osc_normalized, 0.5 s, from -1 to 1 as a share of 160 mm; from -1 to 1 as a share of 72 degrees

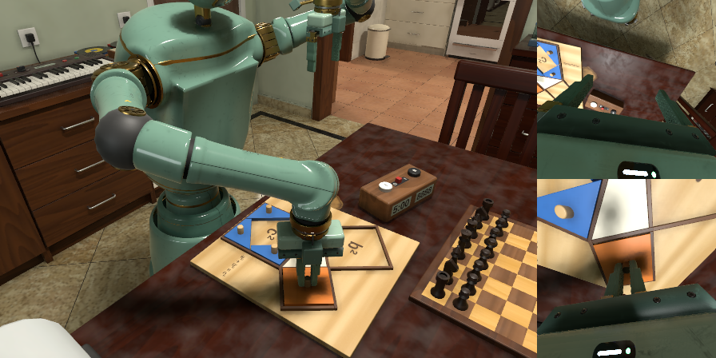R 608 -245 44, 0 0 -100, 77 64 0, 12. L 358 202 302, 0 0 -100, 0 100 0, 110. Base. Camera 869 -690 592, -52 66 -54, 79 61 -1

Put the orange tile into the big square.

[-0.238, 0.136, 0.247, 0.000, 0.000, 0.000, 0.99, 0.000, 0.000, 0.000, 0.000, 0.000, 0.000, -1.00, 0.000, 0.000, 0.000]
